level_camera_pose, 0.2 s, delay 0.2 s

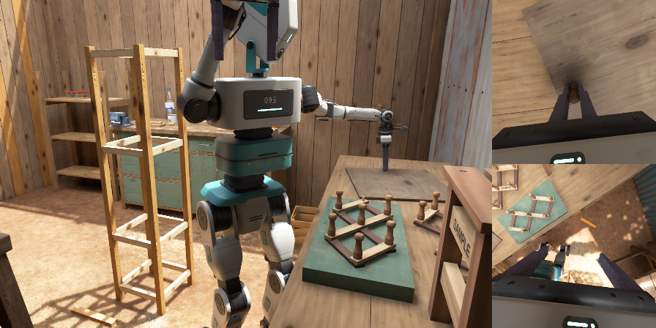R 1 -29 833, 0 100 0, -87 0 -50, 128. L 697 481 1643, 8 100 -3, -34 0 -94, 22. Base. Camera 515, 0 27 96, 100 1 0
R500493458500600500413500450128 L674620661508600497466500406022 B500500500

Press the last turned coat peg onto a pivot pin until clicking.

L671604650508600497461500408000
